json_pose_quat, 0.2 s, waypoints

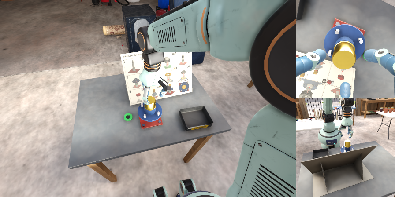R 418 91 217, 0 0 -100, 15 99 0, 67, tips 0 -42 147, 36 21 146, -36 21 146. Base. Camera 50 193 650, 62 -15 -77, -23 -97 0
{"arm": {"position": [0.418, 0.091, 0.217], "rotation": [0.001, 0.074, 0.997, -0.001], "gripper": 0.067, "thumb": [0.000, -0.042, 0.147], "index": [0.036, 0.021, 0.146], "middle": [-0.036, 0.021, 0.146]}, "base": [0.000, 0.000, 0.000]}

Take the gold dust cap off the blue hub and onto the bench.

{"arm": {"position": [0.429, 0.094, 0.202], "gripper": 0.068, "index": [0.037, 0.021, 0.147], "middle": [-0.037, 0.021, 0.147]}}
